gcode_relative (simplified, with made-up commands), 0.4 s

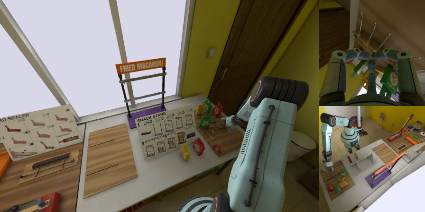R 402 -517 887, 40 -38 -83, 11 92 -37, 15, tips 0 -15 132, 13 8 133, -14 8 133. Base. Camera 47 180 1578, 70 -26 -66, -35 -94 0

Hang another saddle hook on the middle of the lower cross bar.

G91 G1 X8.4 Y37.5 Z-7.4 A7.9 B-2.5 C3.5 S14.7
